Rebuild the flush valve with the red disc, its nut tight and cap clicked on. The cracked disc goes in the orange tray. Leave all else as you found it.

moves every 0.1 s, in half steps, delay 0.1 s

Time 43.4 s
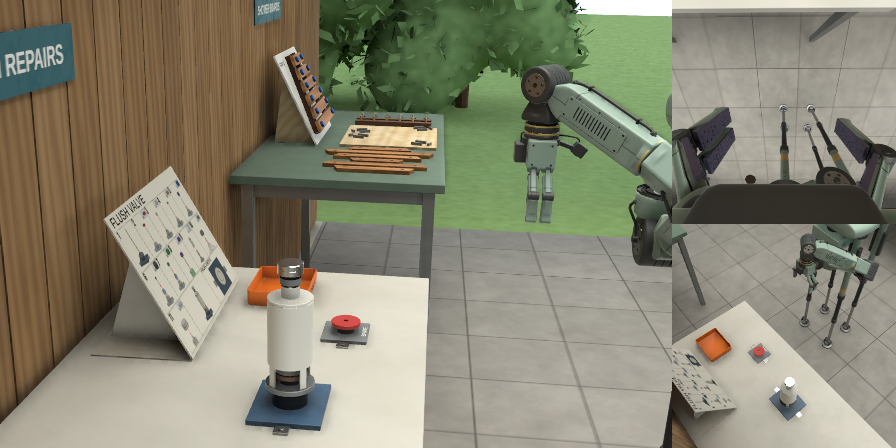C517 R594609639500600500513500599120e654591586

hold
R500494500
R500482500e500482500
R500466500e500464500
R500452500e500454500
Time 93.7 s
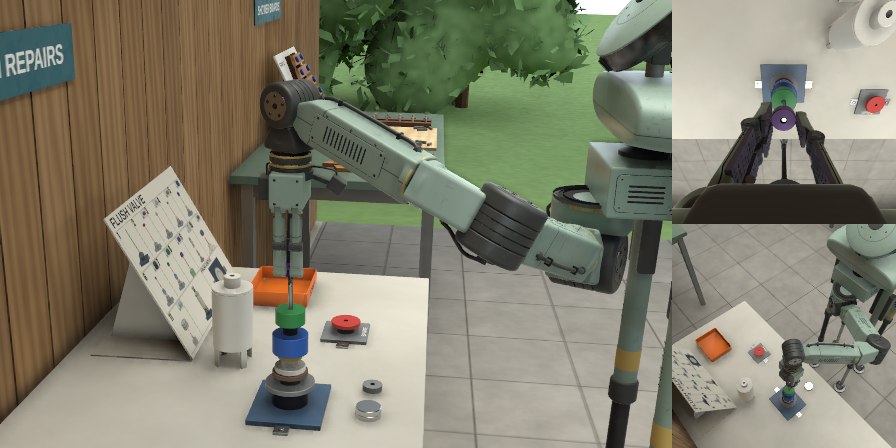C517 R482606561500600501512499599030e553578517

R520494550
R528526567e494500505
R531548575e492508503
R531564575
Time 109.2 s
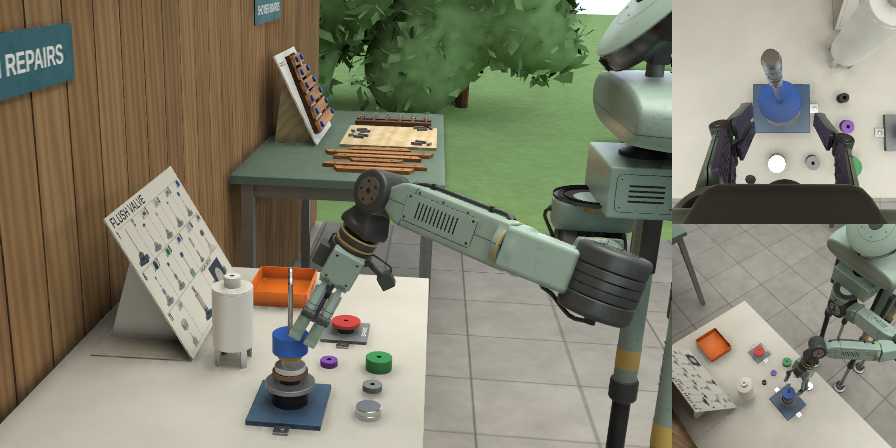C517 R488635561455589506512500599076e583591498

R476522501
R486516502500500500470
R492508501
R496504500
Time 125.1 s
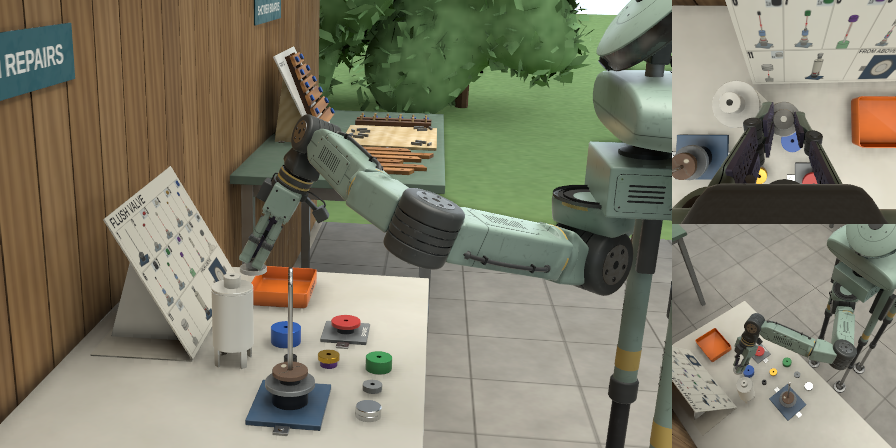C517 R463628621455589505511500599026e531587538

R488598536e476542523
R491598525
R496600517
R499582506
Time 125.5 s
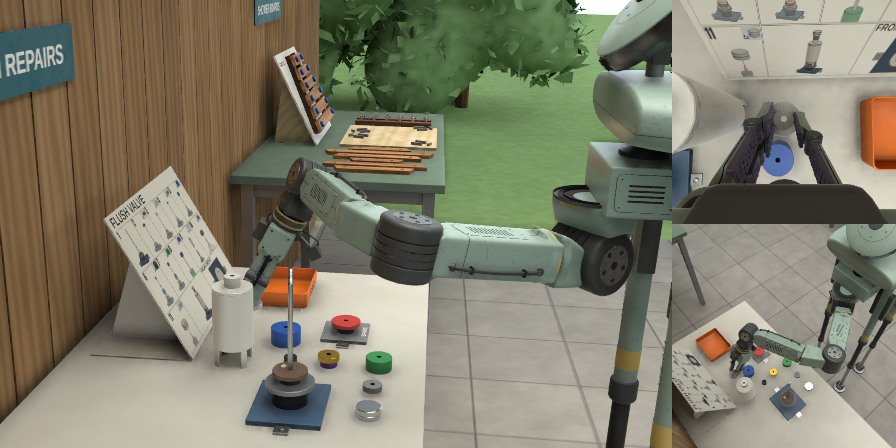C517 R460649629455589505512500599026e525596543

R498564502e496528500
R500542500
R500526500500500500520
R500514500
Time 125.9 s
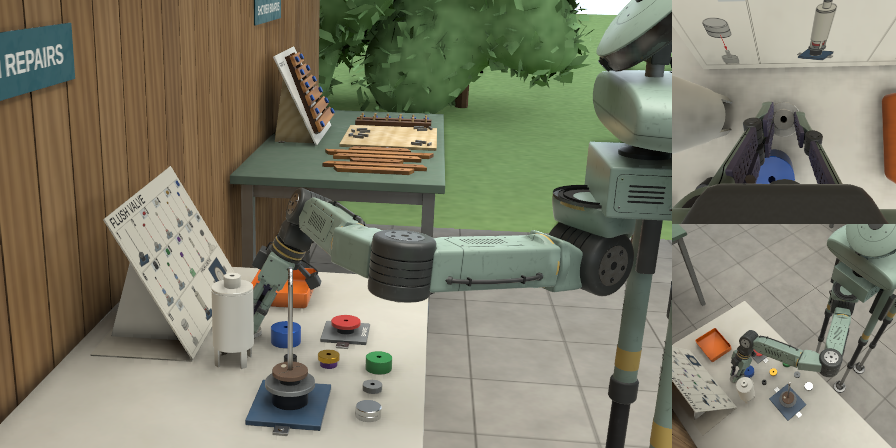C517 R460662630455589505512500599026e524603544

R500506500
hold
hold
hold
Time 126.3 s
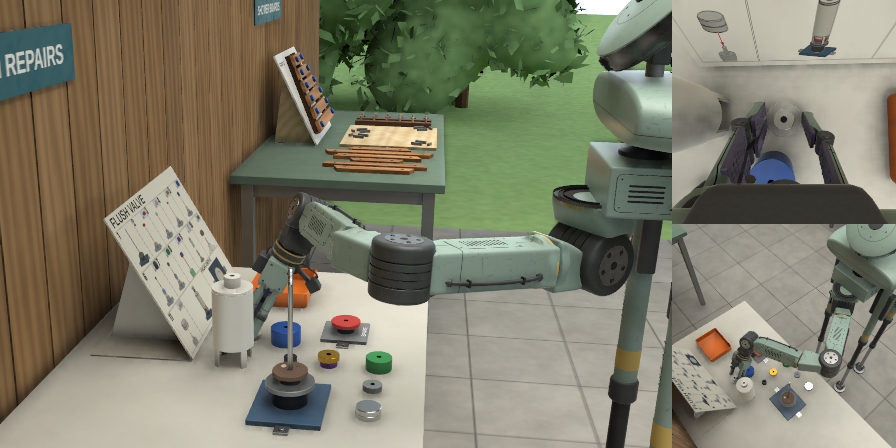C517 R460663630455589505512500599046e524604544

R510482499
R522460496
R535438488e516464478
R546428479500500500530e523454471
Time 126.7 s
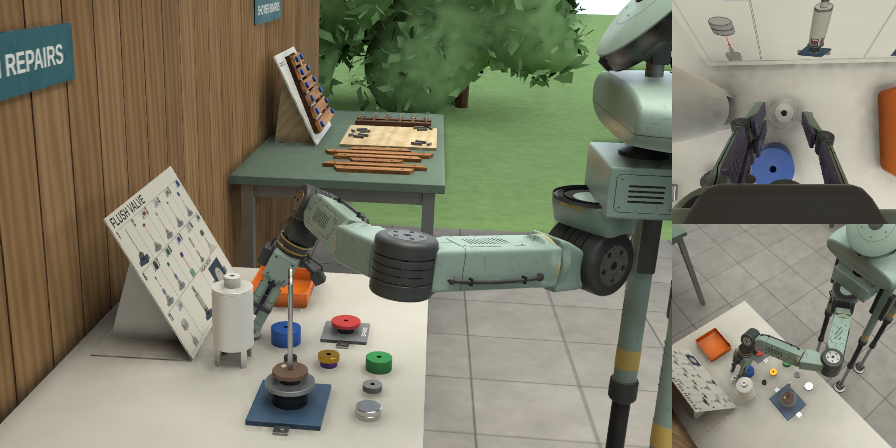C517 R463657629455589505512500599046e524602542

R555424468
R560430457
R562440445
R563454437e553476438
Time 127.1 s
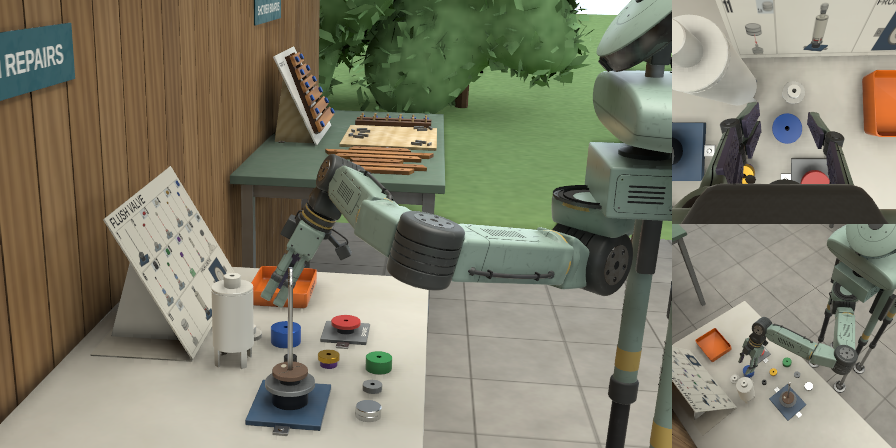C517 R475642621454589506512500599066e531594534

R564466428e563482433
R562476421e571494430
R557490415e576510427
R553500412e583518428
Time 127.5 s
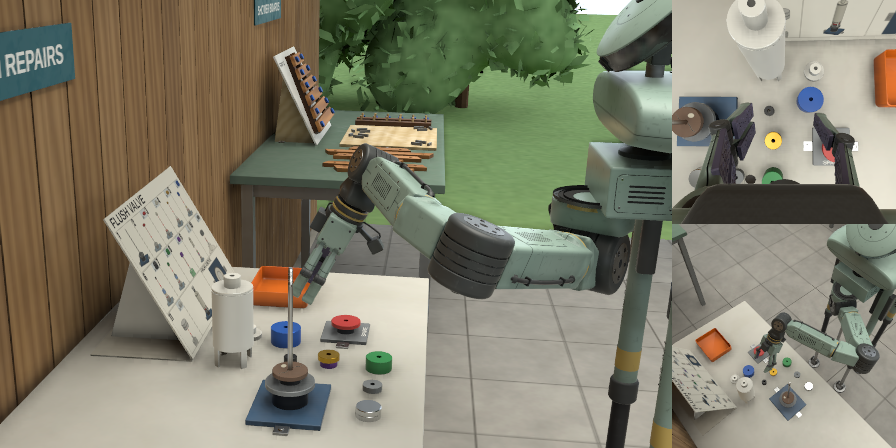C517 R489635605454589506512500599076e545591519

R548510408e591524432
R540518405e596534437
R530526406e595544445
R520534405e597546451
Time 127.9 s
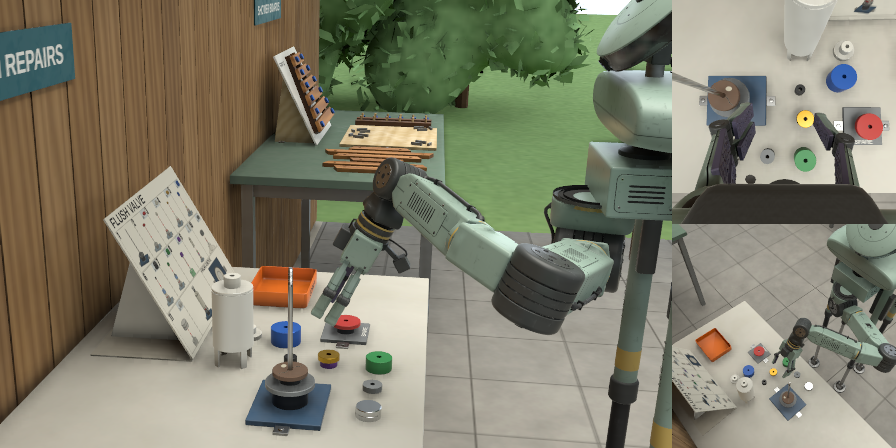C517 R498637585454589506512500599076e564596504

R502540409e581546467
R484544413e566544477
R460546432e529534491
R440540452
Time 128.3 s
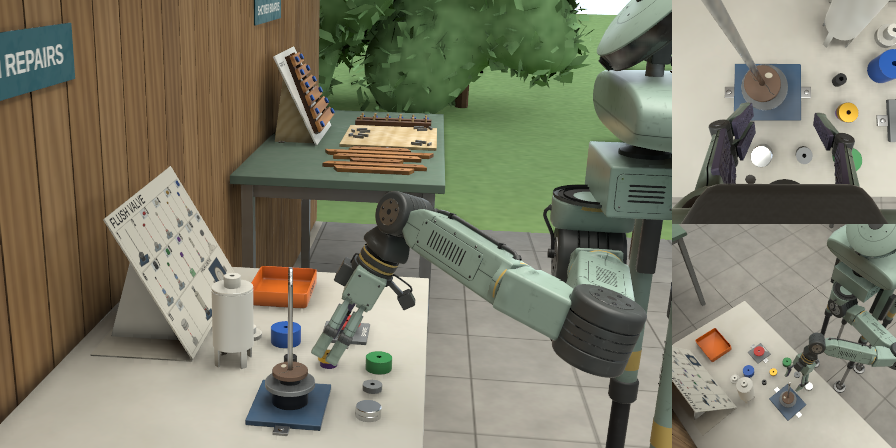C517 R497646566455589506512500599076e583607496

R439528475
R451516491
R466508500
R478504500500498500470
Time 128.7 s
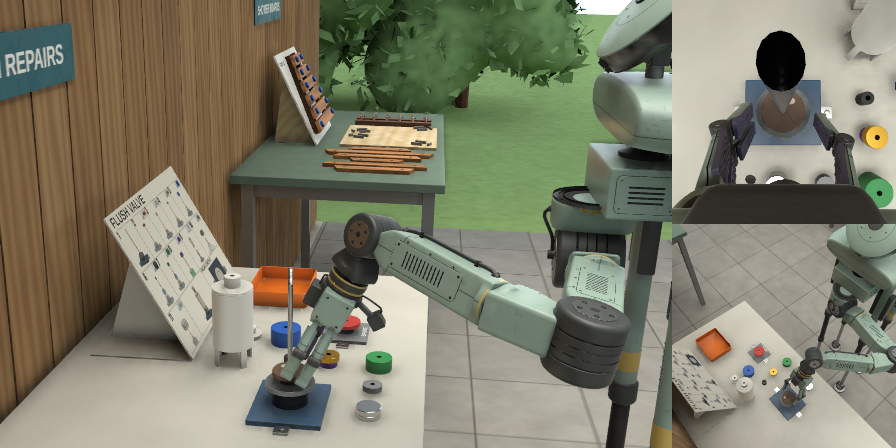C517 R485652561455589506512500599076e579611497

R488502501
hold
hold
hold
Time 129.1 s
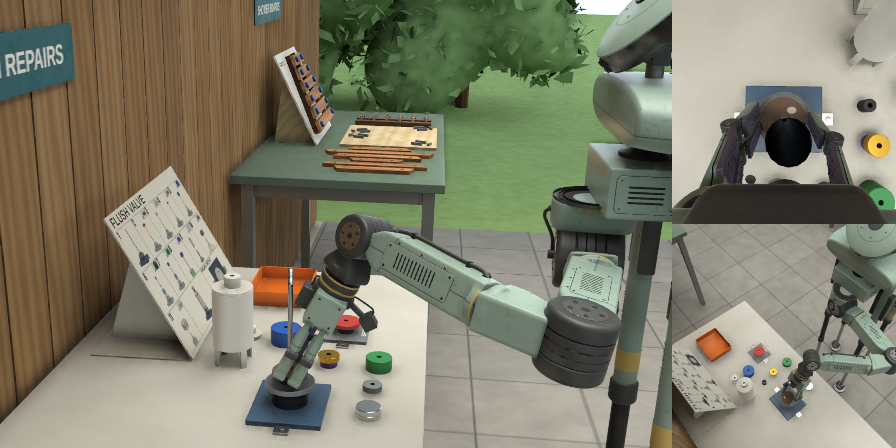C517 R483652561455589505511500599057e576611497

hold
hold
hold
hold
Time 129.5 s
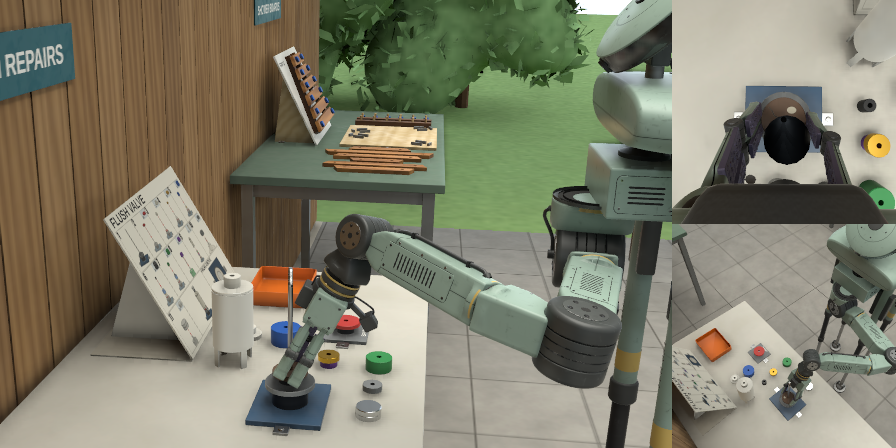C517 R483652561455589505511500599056e576611497

R500478500
R500454500e496470502
R500434500e496460502
R500422500e494458505
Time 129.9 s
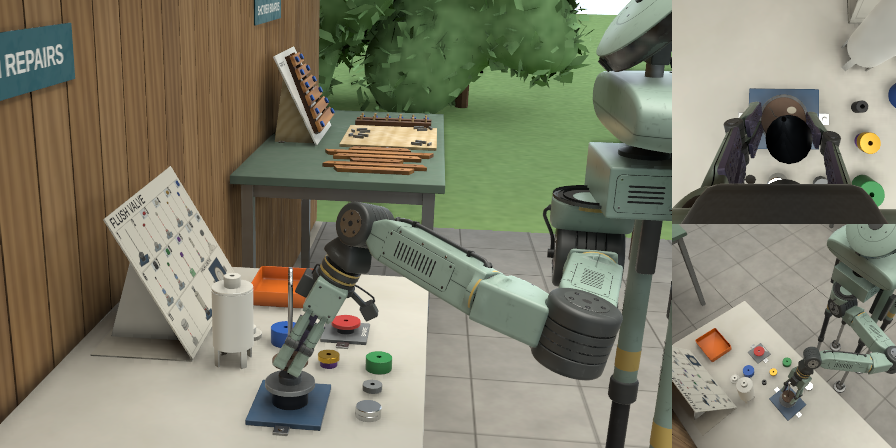C517 R483645561455589505511500599056e576609498

R500418502e493456507
R498416500e493458507
R500416500e493458509
R500416500e493456511
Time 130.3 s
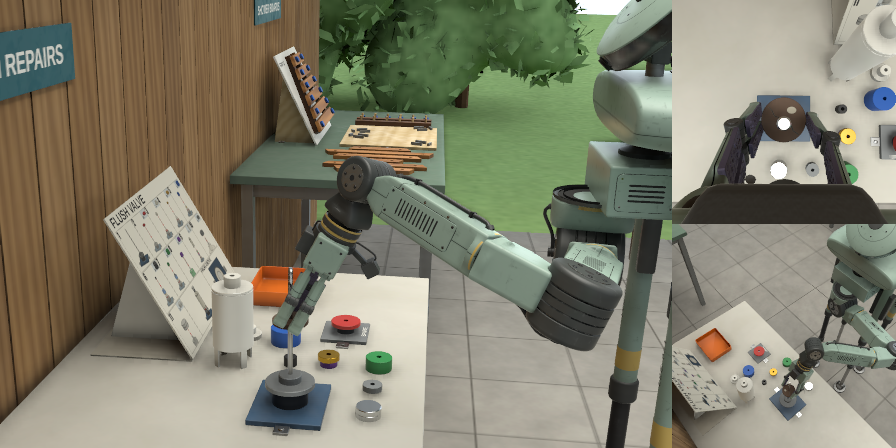C517 R483627561455589505511500599056e575599499

R498418500e493458511
R498418500e491458513
R500424502e493460513
R499432510e490462515
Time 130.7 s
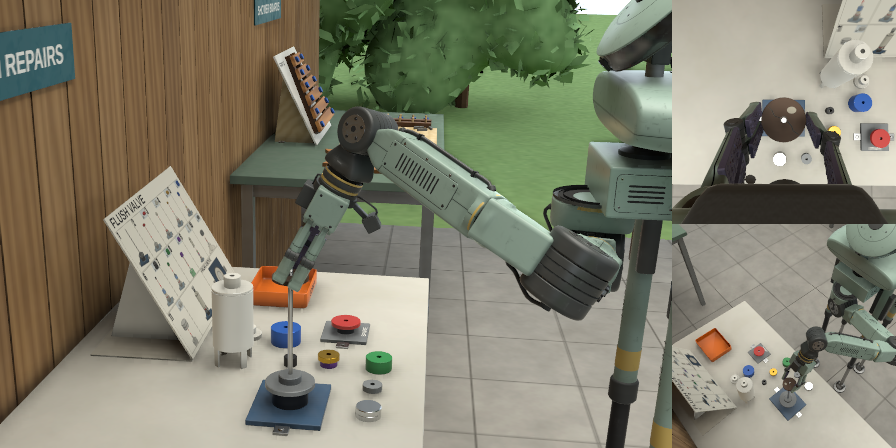C517 R483609561455589505511499599056e573590501

R496456537e476466521
R493480565e463468528
R491504585e453474533
R491518600e444478540
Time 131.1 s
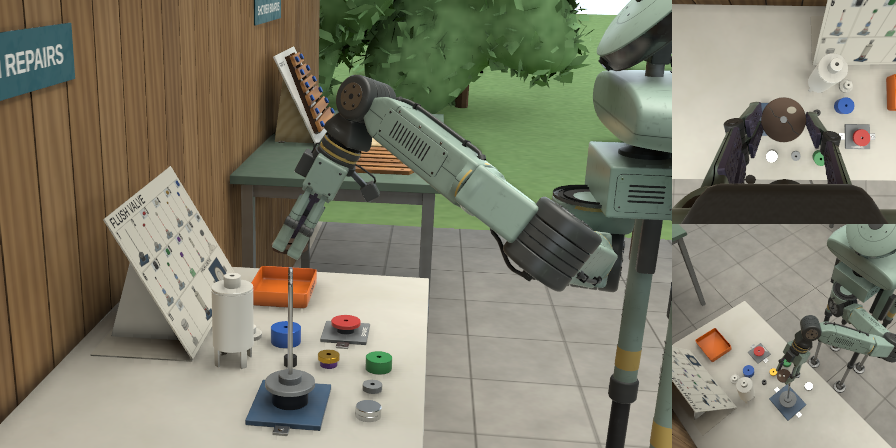C517 R482601571455589505511500599056e568582506

R489526604500502498500e439480545
R491530602e437488547
R491534602500500498500e423512553
R491536602e424520555
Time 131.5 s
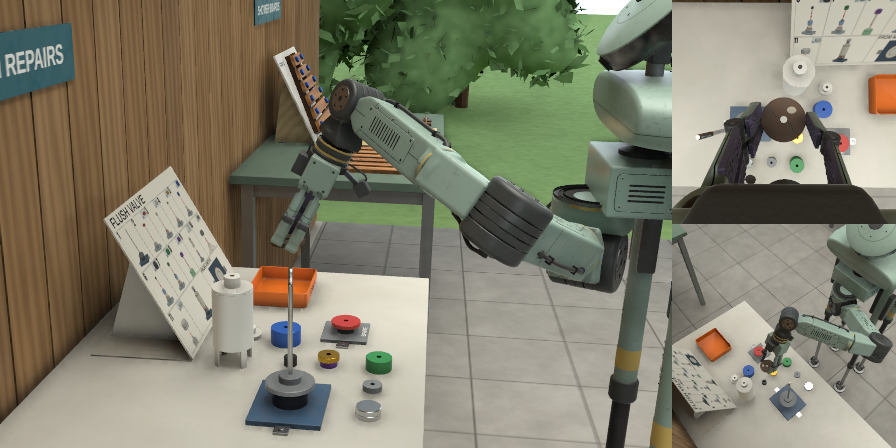C517 R480607594457590505512500599056e555577516

R491538602502500498500e432508562
R491538600e443498565
R491538600500502498500e445498568
R491540598e448500572
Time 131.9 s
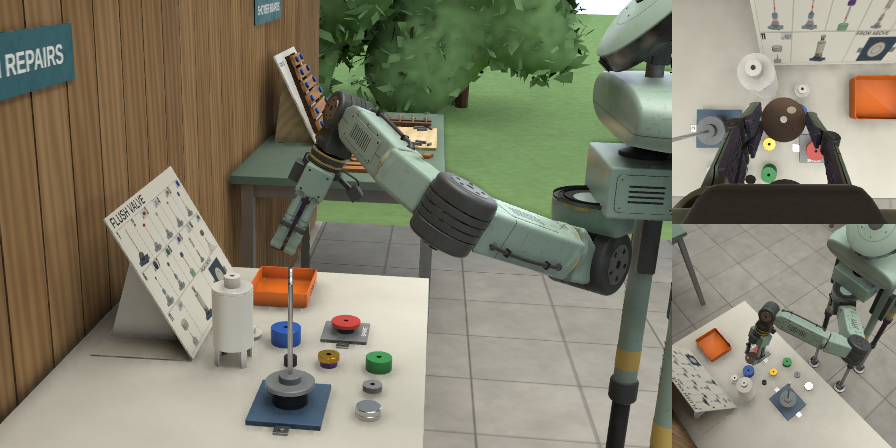C517 R478615616458591505511500599056e539579530

R493542597500500498500e450504574
R493542597e453508580
R491542598502500498500e457512581
R491544598e461516583
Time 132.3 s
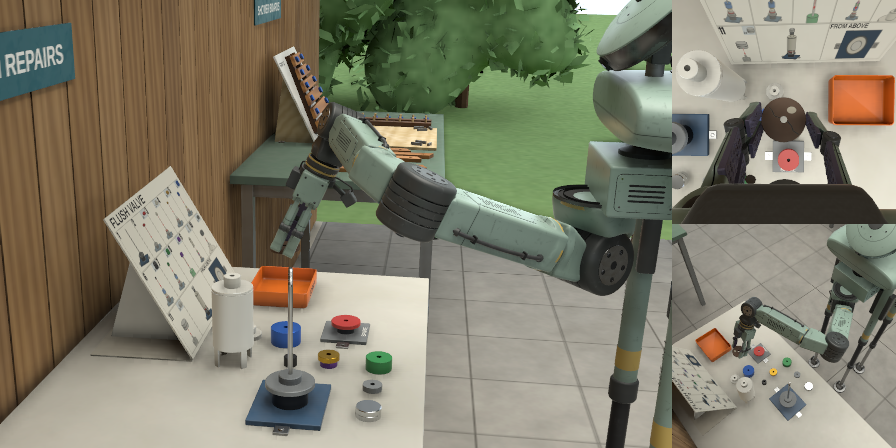C517 R477625637460592504511501599056e528580547

R491546598e465518584
R491546596500500500500e471520586
R493548597e474524591
R490548594502500498500e479528587
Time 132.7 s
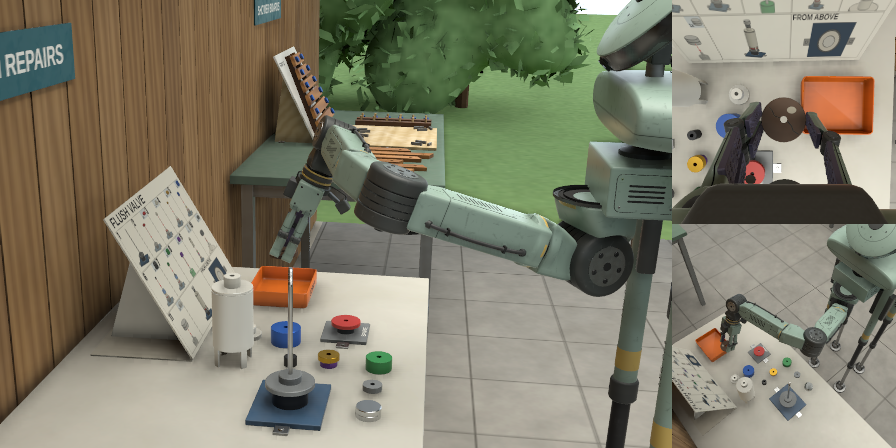C517 R475635659461592504511501599056e520583566

R491550596e484532590
R492550589e490532588
R493548581500502500500e495530581
R493542565e499526564
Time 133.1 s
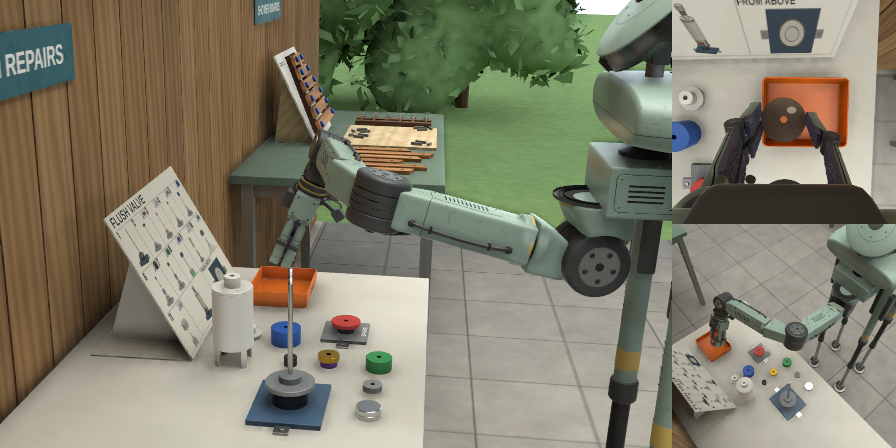C517 R473646679463593504511500599056e517590586

R494534541
R498528518
R498514504
hold
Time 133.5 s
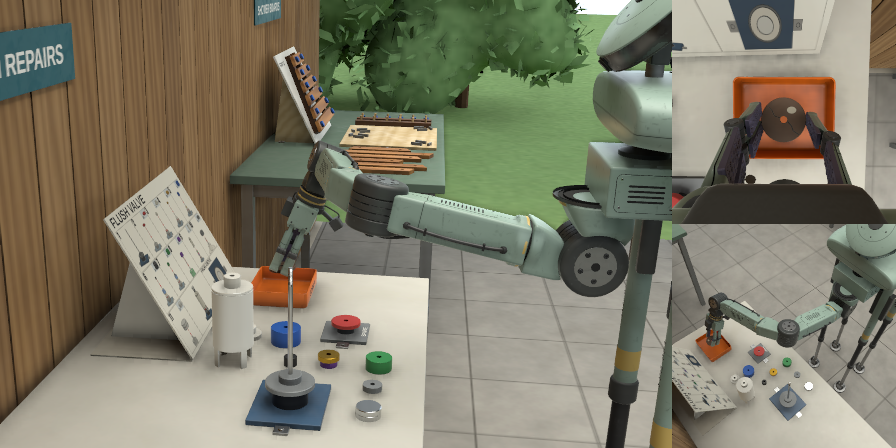C517 R472653687463593504512500599056e517595596

hold
hold
R500518500
R502536500
R504544500
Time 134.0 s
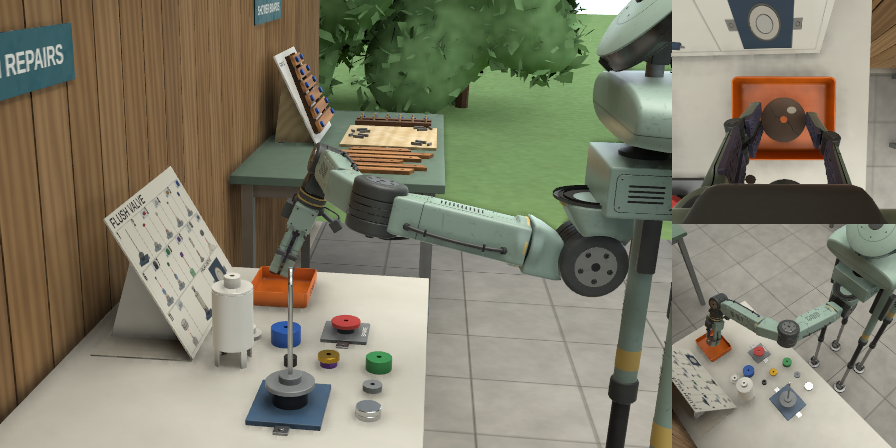C517 R472654687463593504512500599056e516596596

R504542498e498514496
R504534498
R502522500500500500518
R502512500
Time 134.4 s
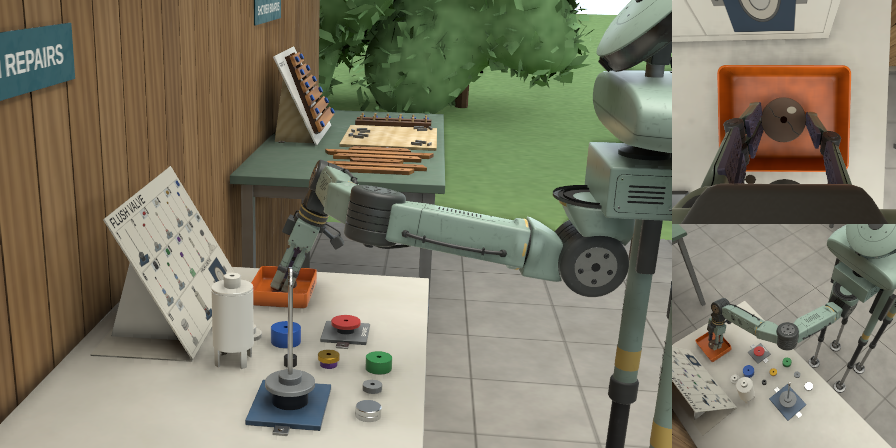C517 R473663686463593504512500599056e516600596

hold
hold
hold
hold
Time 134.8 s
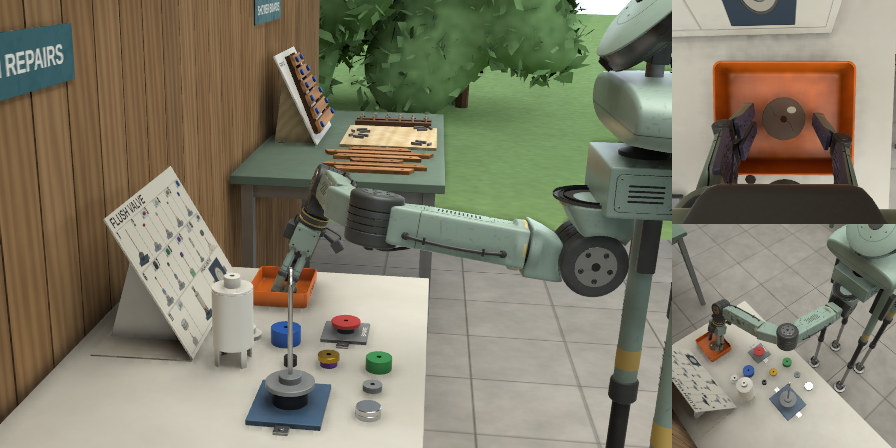C517 R473665686463593504512500599074e516601596

hold
hold
R510482497
R521464490500500500503
R535448474500500502503
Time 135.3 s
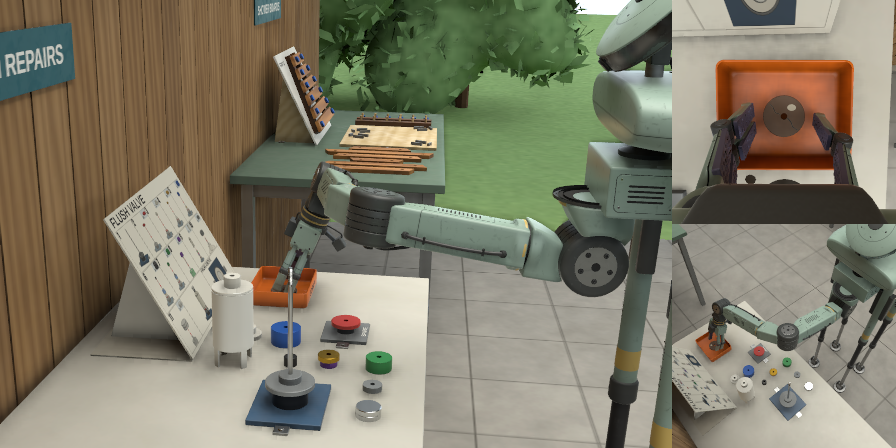C517 R475662686463593504512500599074e516600595

R545444457500500502500e502460449
R551452438500500502500e506454429
R556464423500500504500
R553478418
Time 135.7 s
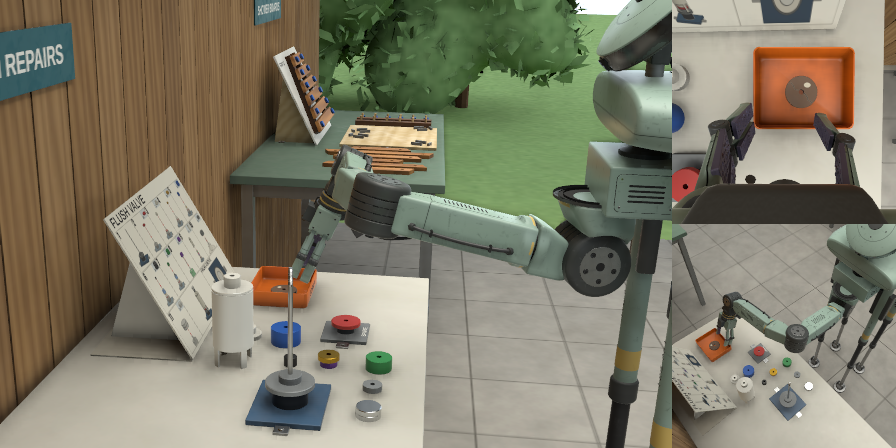C517 R485651675460592505512500599077e516592584

R551488416500498502500
R551498412498498502500e518482411
R548504408498500502500e523486415
R544512411498500502500e525496415
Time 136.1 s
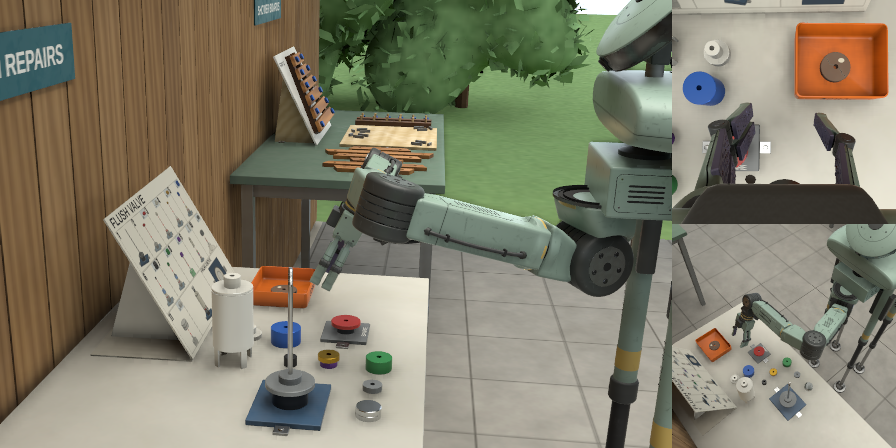C517 R496649656457590505512500599077e520587565

R544520411500500502500e531498414
R538522423500500502500
R529524438
R520524460
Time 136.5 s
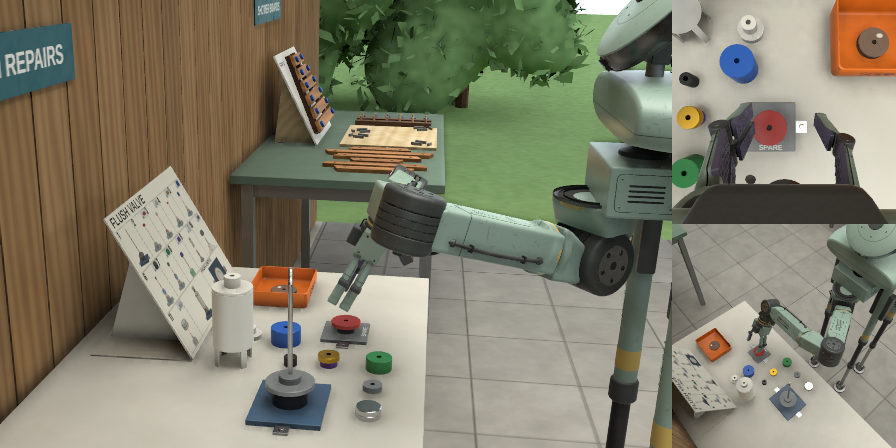C517 R505652639455589506512499599077e526586547

R510520479
R505512491
hold
hold
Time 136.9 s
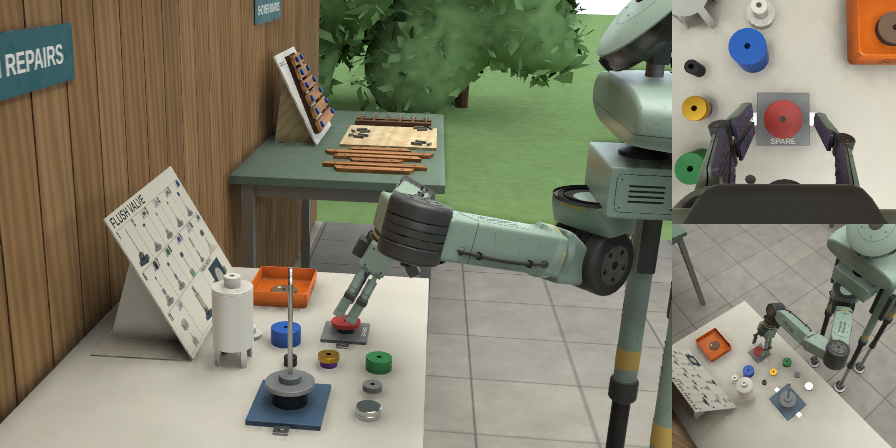C517 R507656634455589506512500599077e528589541

hold
R500514500
R500528500
R500530500
R500520500500500502469
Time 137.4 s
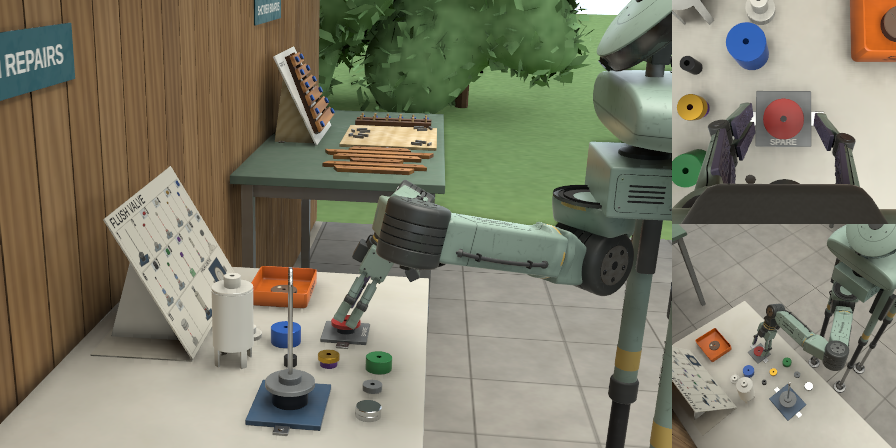C517 R507659634455589505512500599077e527590542

R500512500e498500504
hold
hold
hold
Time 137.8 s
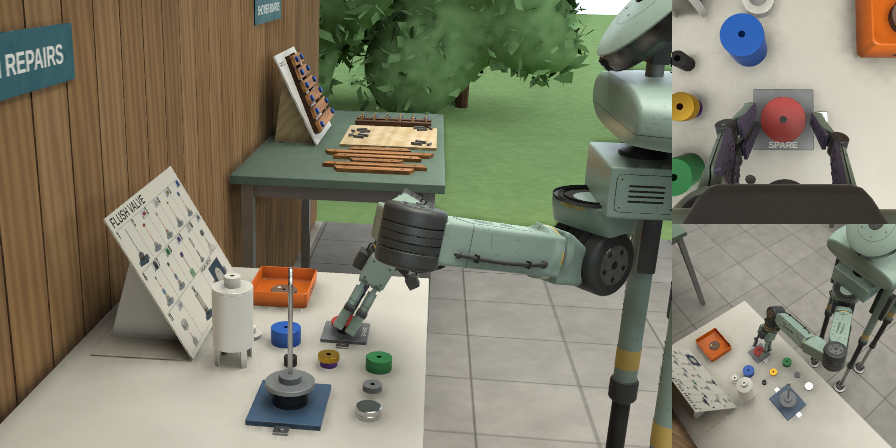C517 R507662634455589505512500599064e527591542

hold
hold
hold
R500478498
